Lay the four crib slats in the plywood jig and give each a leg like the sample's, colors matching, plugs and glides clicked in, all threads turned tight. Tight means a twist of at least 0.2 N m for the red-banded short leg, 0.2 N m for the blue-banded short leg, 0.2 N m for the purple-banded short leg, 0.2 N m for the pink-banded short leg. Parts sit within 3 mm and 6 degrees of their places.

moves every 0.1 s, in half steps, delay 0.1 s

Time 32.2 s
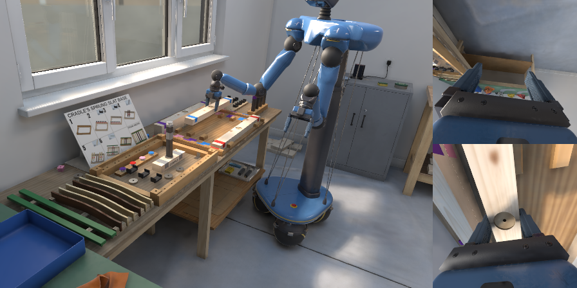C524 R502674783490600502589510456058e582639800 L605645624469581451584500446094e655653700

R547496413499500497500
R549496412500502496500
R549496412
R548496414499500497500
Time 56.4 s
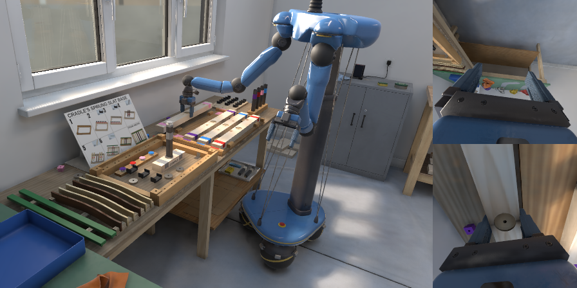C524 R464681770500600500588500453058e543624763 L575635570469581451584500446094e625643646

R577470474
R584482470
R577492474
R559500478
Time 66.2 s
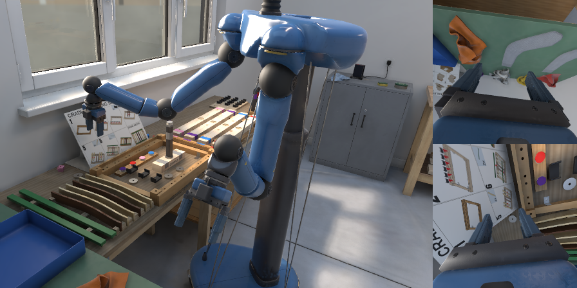C524 R371648595492598517583516447058e453614598 L493635417469581451584500446094e544643495

B528528500
B527526500
B525524500
B523523500
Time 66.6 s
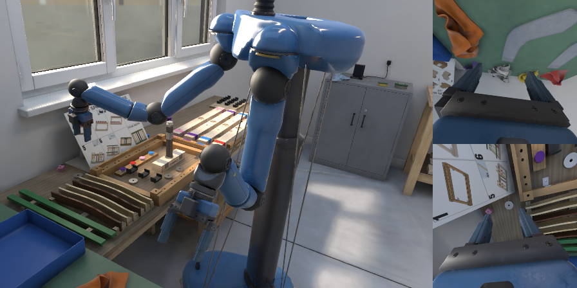C524 R364647582492598517583516447058e444614582 L486635403469581451584500446094e536643480

B521521500
B519519500
B517517500
B515516500
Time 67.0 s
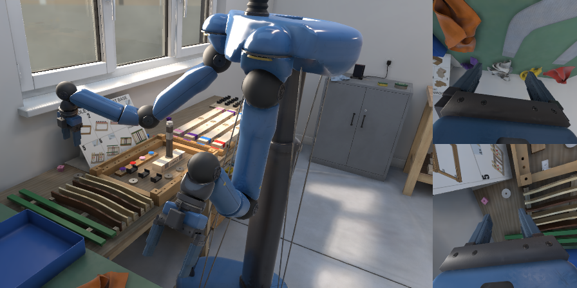C524 R357648570492598517583516447058e438614571 L479635391469581451584500446094e529643468

B513513500
B511511500
B509509500
B507507500
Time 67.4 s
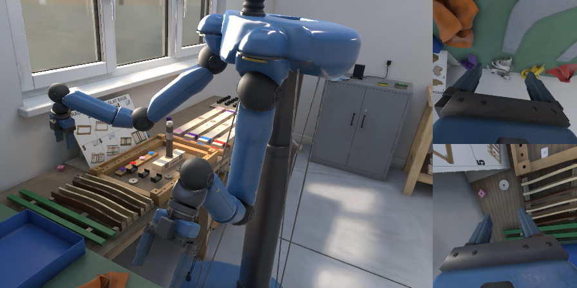C524 R353648562492598517583516447058e434614563 L475635383469581451584500446094e525643460

B505505500
hold
hold
hold
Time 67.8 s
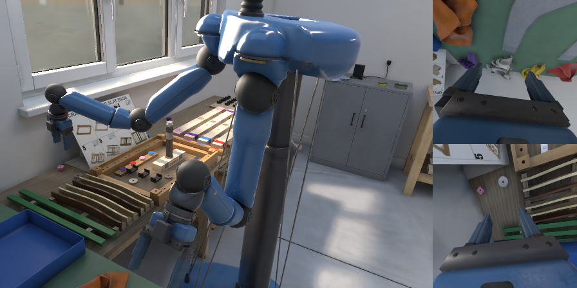C524 R352648559492598517583516447058e432614560 L474635381469581451584500446094e524643457

hold
hold
hold
R502518510498498498500
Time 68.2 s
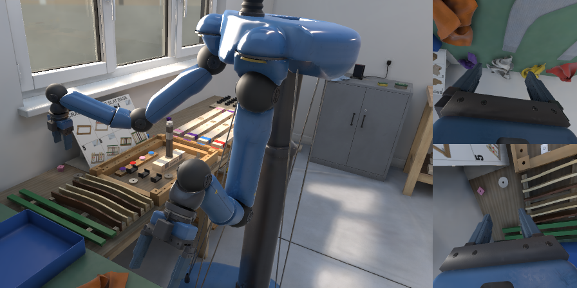C524 R352647560491598517583516447058e432614560 L474635381469581451584500446094e524643458

R504542524495498497500
R506568540491496495500
R508586551487494494500
R509598555487494492500
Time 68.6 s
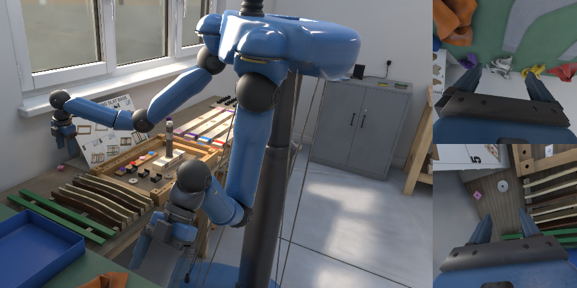C524 R353659566494599512585511448058e434617564 L474635381469581451584500446094e524643457

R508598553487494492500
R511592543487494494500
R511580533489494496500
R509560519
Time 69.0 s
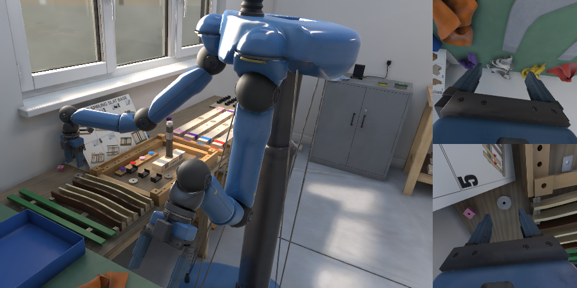C524 R355680577500600502588501452058e435618572 L474635381469581451584500446094e524643457

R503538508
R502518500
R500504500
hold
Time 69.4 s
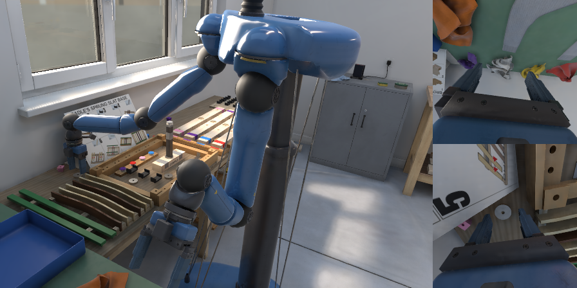C524 R356688578500600500588500452058e435618573 L474635381469581451584500446094e524643457

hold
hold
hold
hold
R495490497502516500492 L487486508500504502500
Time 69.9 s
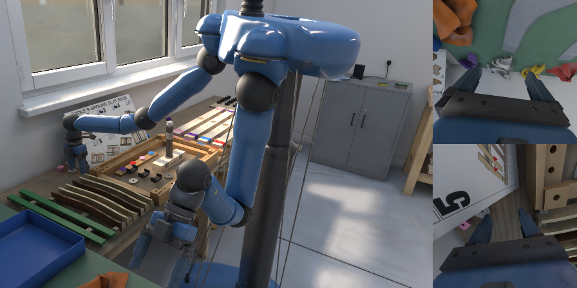C524 R356688578500600500588500452058e435618573 L474635381469581451584500446094e524643457

R491478493504536497500 L471470519499510504500
R484464488508556497500 L450450528497516507500
R482456487510570496500 L433438535495520509500
R478448487510578496500 L419434537494522511500
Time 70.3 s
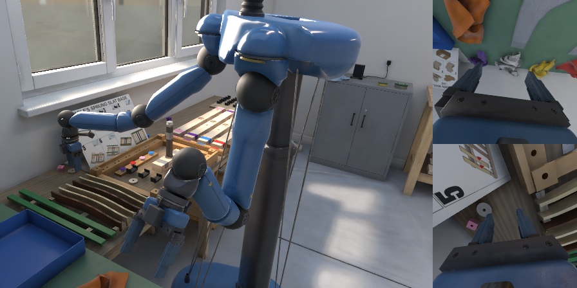C524 R353682577502600504568501427050e432615572 L466626386461579453579502438094e521642454

R480446487512582498500 L411434536492524513500
R482442487514582500500 L407436539490524516500
R484440486514582502500 L410438543487526518500
R485434484514582502500 L412436546483526519500
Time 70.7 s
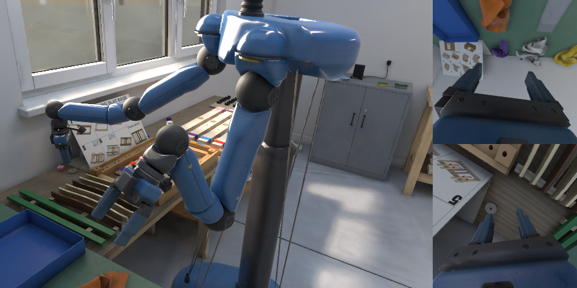C524 R349670574508599510513509401050e425606569 L446612394445571456566504425094e510639448

R490430485515580504500 L419436549483524519500
R492430487515574506500 L431440551483520519500
R496436488515566506500 L447446549483516519500
R498450490511550504500 L463458536486512514500
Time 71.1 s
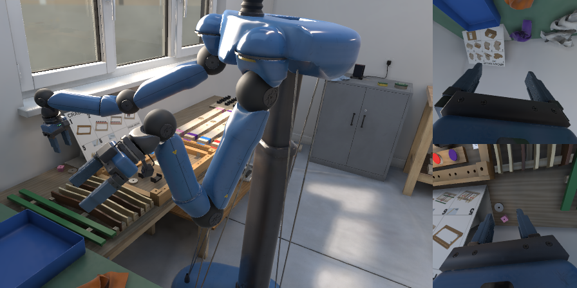C524 R347655570512598516456520413050e420598566 L429599405429557458552502415094e502637448

R501468494507532503500 L479474524491508509500
R502486498504514501500 L492486511
R502496500 L498496502
R500500500500500500500
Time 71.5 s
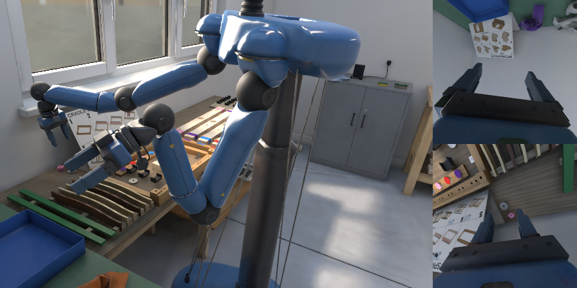C524 R347649569514597518438523425050e418595564 L425594410424550458548500412094e500637450

R500500500
R500500500
R500506500e500508500 L500508500e502508500
R500518500e500520500 L500520500e502520500
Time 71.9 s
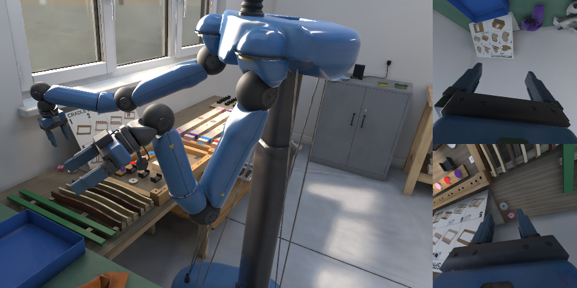C524 R347649569514597518438523425050e418595564 L425594410424550458548500412094e500637450

R502532500e500534500 L500532500e500532500
R500542500e500540500 L500542500e504540501
R500552500e500542500 L500550500e511546506
R500548500e500540500 L500546500e509544503
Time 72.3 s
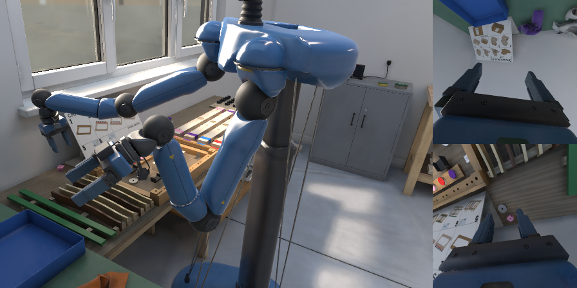C524 R347656569514597518438523424050e418602564 L425601410424550458548500412094e500643451

R500540500e500540500 L502538502e502540500
R500536500e500540500 L502536502e500540498
R500536500e500540500 L500538500e500540500
R500538500e500540500 L500540500e500540500
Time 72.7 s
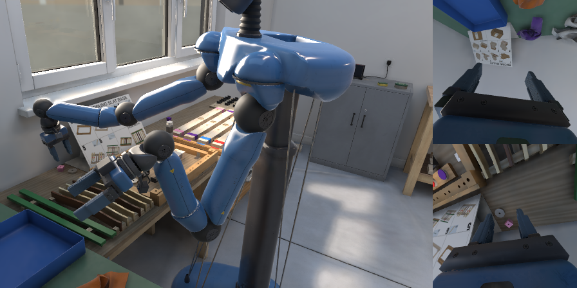C524 R347667569514597518438523424050e418611564 L425612410424550458548500412094e501653451

R500538500e500540500 L500538500e498540498
R500538500e500540500 L500538500e500540498
R500538500e500540500 L500538500e500540500
R500538500e500540500 L502538500e500540500
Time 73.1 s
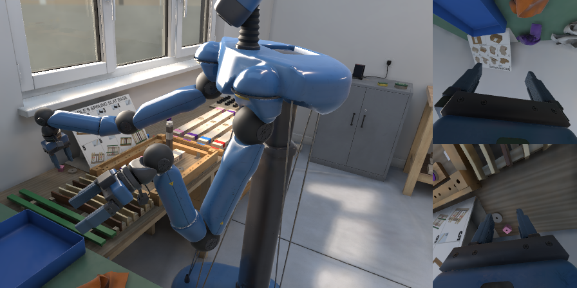C524 R347675569514597518438523424050e418619564 L425620410424550458548500412094e501662451

R500538500e500540500 L502538500e500540498
R500532500e500540500 L500532500e493538495
R502520500e500534500 L500520500e487528494
hold
